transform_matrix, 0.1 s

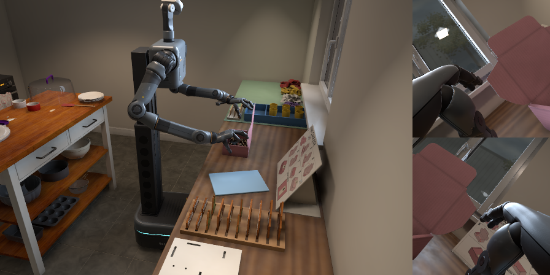R 484 -346 138, 70 17 -69, 67 18 72, 96, tips 17 -13 122, 29 106 123, 6 107 125, -13 40 67. L 533 85 154, 60 -38 -71, -60 37 -71, 96, tips 17 13 122, 29 -105 124, 6 -107 125, -13 -40 67. Base. Camera 449 -1839 891, -8 90 -44, 99 10 2
right matrix: -0.248 0.667 0.703 0.484 0.969 0.184 0.167 -0.346 -0.018 0.722 -0.692 0.138; gripper: 0.096; thumb: 0.017 -0.013 0.122; index: 0.029 0.106 0.123; middle: 0.006 0.107 0.125; ring: -0.013 0.040 0.067
left matrix: -0.527 -0.603 0.598 0.533 -0.850 0.366 -0.379 0.085 0.010 -0.708 -0.706 0.154; gripper: 0.096; thumb: 0.017 0.013 0.122; index: 0.029 -0.105 0.124; middle: 0.006 -0.107 0.125; ring: -0.013 -0.040 0.067
base: 0.000 0.000 0.000

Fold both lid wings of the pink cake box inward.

right matrix: -0.255 0.595 0.762 0.500 0.967 0.172 0.189 -0.354 -0.019 0.785 -0.619 0.124; thumb: 0.017 -0.012 0.122; ring: -0.013 0.040 0.066
left matrix: -0.498 -0.536 0.682 0.556 -0.867 0.298 -0.399 0.087 0.011 -0.790 -0.613 0.130; index: 0.029 -0.106 0.124; middle: 0.006 -0.108 0.125
